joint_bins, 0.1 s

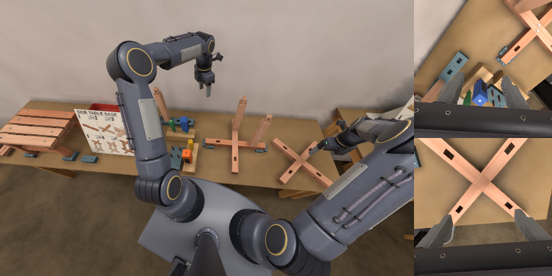R joints 3 46 -28 77 1 53 -42, 533 -395 215, 0 0 -100, 32 -95 0, 100. L joints 11 37 18 69 -32 78 -24, 565 268 362, 1 0 -100, -58 -82 0, 60. Torso joints 579. Base. Camera 36 27 857, 47 20 -86, 40 -92 0

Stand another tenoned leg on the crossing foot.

128 128 128 128 128 128 128 232 134 125 124 125 131 129 132 139 128 128 128 128
